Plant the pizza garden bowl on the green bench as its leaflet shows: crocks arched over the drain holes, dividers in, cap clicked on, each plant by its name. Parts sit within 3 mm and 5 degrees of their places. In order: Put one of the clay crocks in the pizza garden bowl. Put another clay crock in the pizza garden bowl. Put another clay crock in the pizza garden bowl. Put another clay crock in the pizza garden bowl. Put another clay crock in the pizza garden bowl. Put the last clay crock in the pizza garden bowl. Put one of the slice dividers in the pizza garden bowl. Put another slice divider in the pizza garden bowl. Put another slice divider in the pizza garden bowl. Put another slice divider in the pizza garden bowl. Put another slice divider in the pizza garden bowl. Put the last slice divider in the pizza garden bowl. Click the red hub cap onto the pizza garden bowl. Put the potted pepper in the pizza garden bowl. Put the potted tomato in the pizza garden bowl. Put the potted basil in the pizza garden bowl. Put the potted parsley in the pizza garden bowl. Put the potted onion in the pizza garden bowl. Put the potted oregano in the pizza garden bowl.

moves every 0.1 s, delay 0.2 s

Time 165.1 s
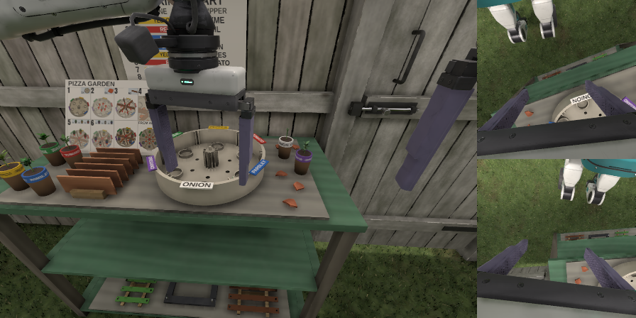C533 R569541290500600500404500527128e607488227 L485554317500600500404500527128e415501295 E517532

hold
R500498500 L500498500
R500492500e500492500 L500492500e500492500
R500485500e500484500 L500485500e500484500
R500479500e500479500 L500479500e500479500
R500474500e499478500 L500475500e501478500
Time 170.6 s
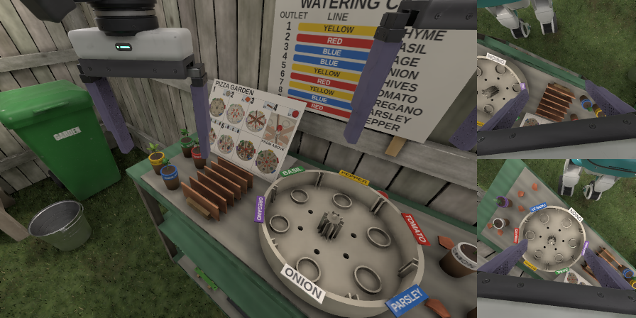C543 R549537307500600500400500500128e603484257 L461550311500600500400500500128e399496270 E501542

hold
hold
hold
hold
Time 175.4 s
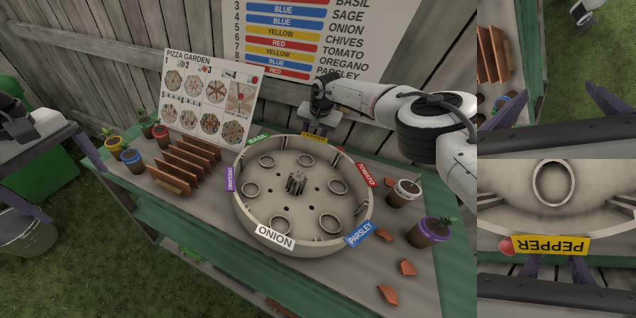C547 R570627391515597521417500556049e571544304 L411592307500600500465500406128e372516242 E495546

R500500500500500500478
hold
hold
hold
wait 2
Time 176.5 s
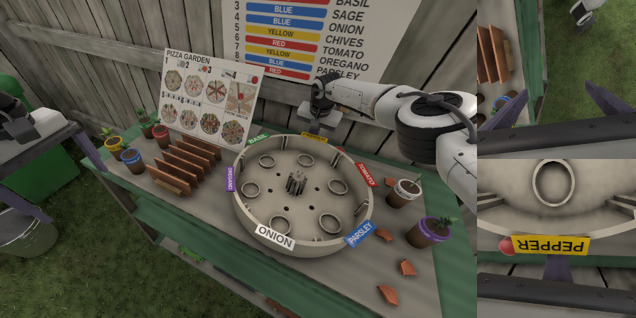C547 R570627391515597521417500556000e571544304 L411592307500600500465500406128e372516242 E495546

R499466496500500500540
R497465490500500500540
R495462482500499500530
R493459475
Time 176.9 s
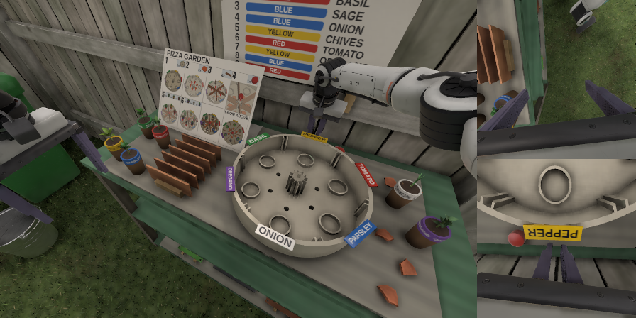C547 R569614389515596522417500556040e578533303 L411592307500600500465500406128e372516242 E495546

R495457474499499500500
R498456477499499500500e519468485
R505454485499499501500e514472486 L500500500
R512454492499499501500
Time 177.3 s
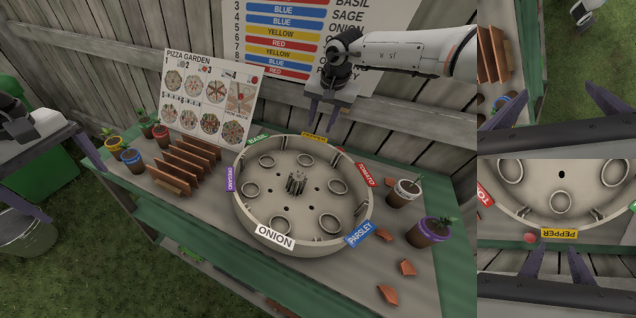C547 R567593378515596523416500554049e590517297 L411592307500600500465500406128e372516242 E495546

R518460500499498500500
R521469508
R522483512
R520497511500499500500
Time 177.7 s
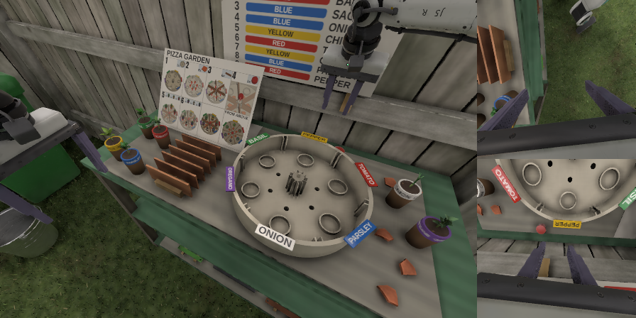C547 R575577379514596522415500553049e593510293 L411592307500600500465500406128e372516242 E495546

R514515508
R508528505
R504537503
R501538501
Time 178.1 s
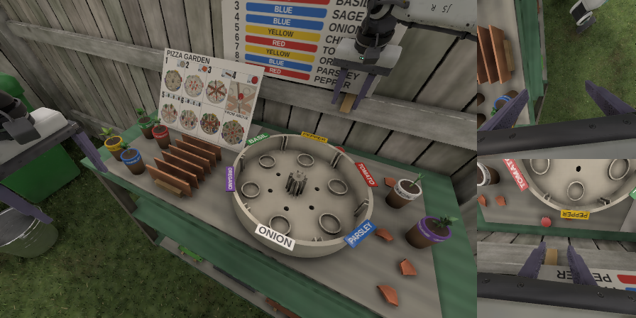C547 R581583382513597522414500552049e593514295 L411592307500600500465500406128e372516242 E495546

R500532500
R500524500
R500513500
hold
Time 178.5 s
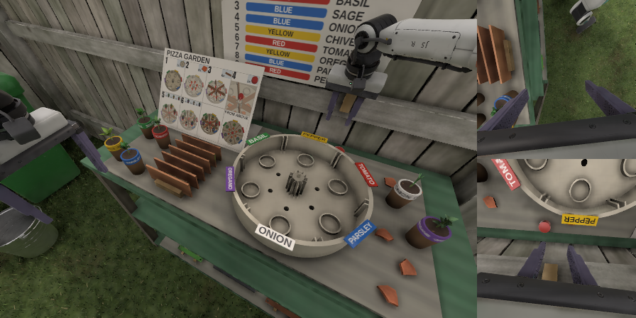C547 R581597382514596522415500552049e594520296 L411592307500600500465500406128e372516242 E495546

hold
R511504492498495501500
R522510483496491502500
R532515476494487503500
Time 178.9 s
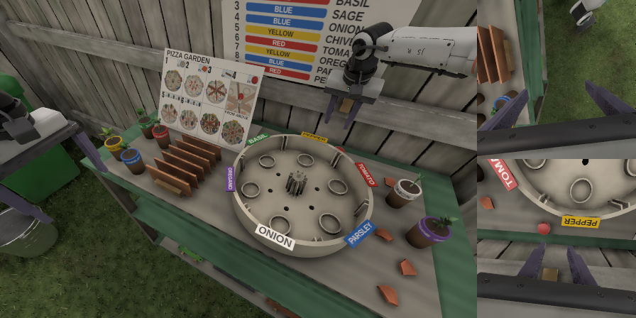C547 R583598381513597522413500549049e597521295 L411592306500600500465500406128e373516242 E495546

R537517471492485504500e529507482
R540518469491484504500e526507482
R540517469491483503500
R538516470492484502500
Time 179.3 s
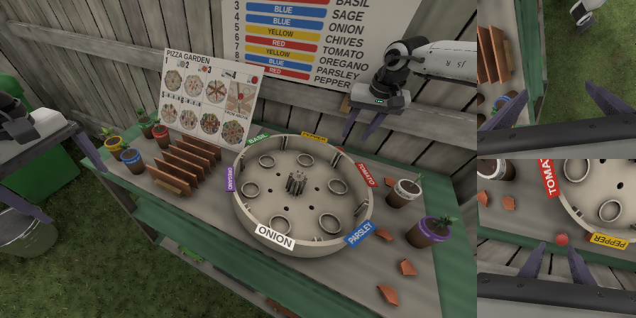C547 R601606368503599512404500526049e609524288 L411592307500600500465500406128e372516242 E495546

R535514473493486501500
R528512478494489500500e512515491
R520509484495492500500e509522495
R512505491497496500500e505516498
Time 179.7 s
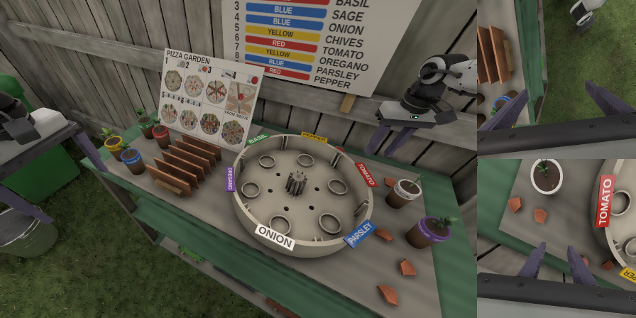C547 R614612357500600502400500507049e616529282 L411592307500600500465500406128e372516242 E495546

Re502507499
hold
hold
hold
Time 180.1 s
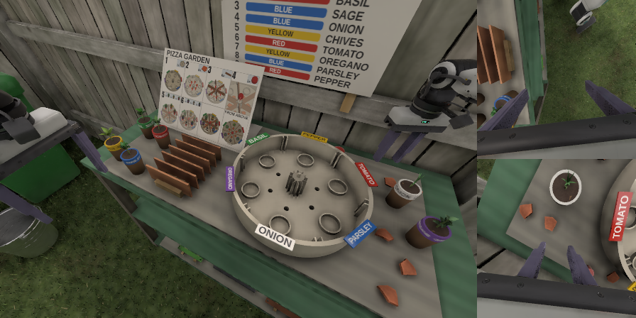C547 R617613356500600500400500505049e618534281 L411592307500600500465500406128e372516242 E495546

hold
R490499508502505500504
R480498517505511499500
R472498523506514499500
R469498525506515499500
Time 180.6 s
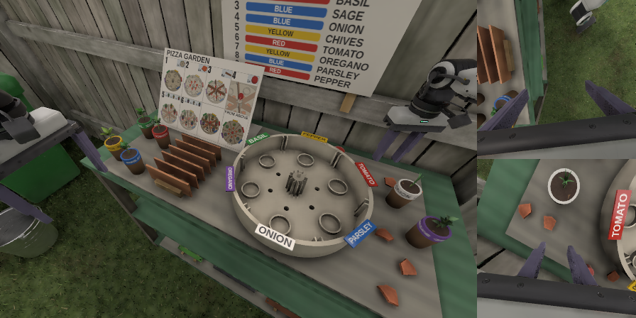C547 R613612358500600503401500510049e617533282 L411591307500600500465500406128e372516242 E495546

R467498525505513499500
R467498524505511498500
R466498523504509499500
R465499521502507499500
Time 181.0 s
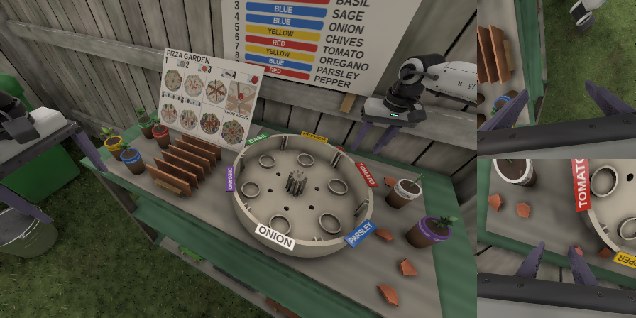C547 R598611370504599511405500532053e609533289 L411592307500600500465500406128e372516242 E495546

R464500521501504500500
R464501520501502500500
R465503518
R467506516500501500500
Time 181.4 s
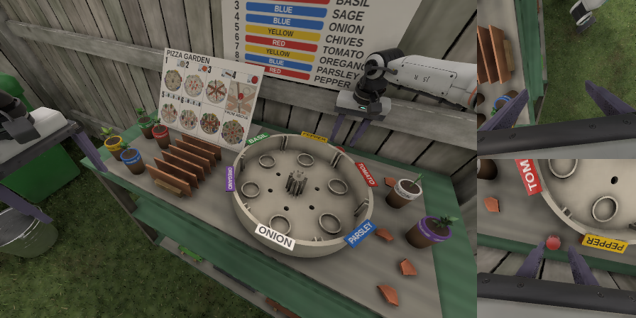C547 R584611378506599513408500539053e595534297 L411592307500600500465500406128e372516242 E495546

R476511512499500501500
R486516507499500501500
R494524503
R497529500499500500500
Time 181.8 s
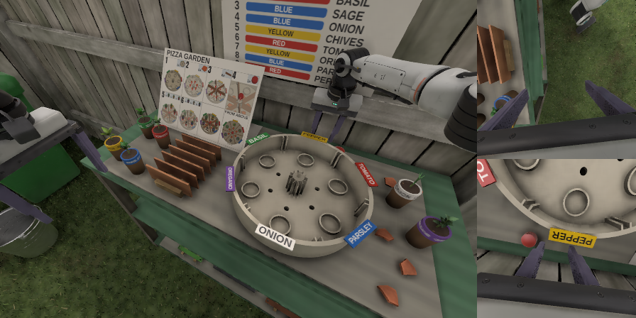C547 R571616383505599511408500540053e582539303 L411592307500600500465500406128e372516242 E495546

R499526500
R500518500
R501509500
R501503500
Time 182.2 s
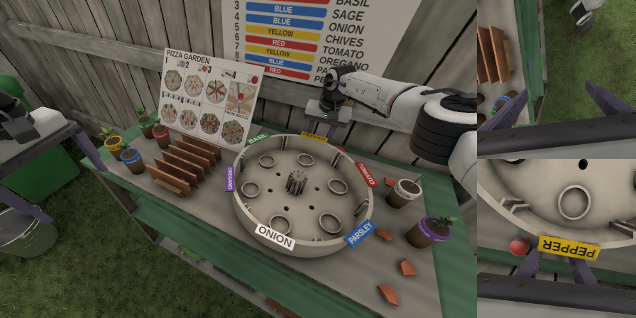C547 R570626383505599510408500540053e576545303 L411592306500600500465500406128e372516242 E495546

hold
hold
R500500500500500500460
R500500500500500500460
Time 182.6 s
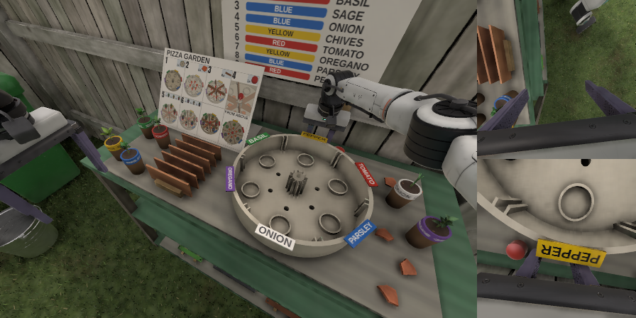C547 R571627383505599510408500540053e576546303 L411592307500600500465500406128e372516242 E495546

R500500500500500500460
hold
R500500500500500500466
hold
hold
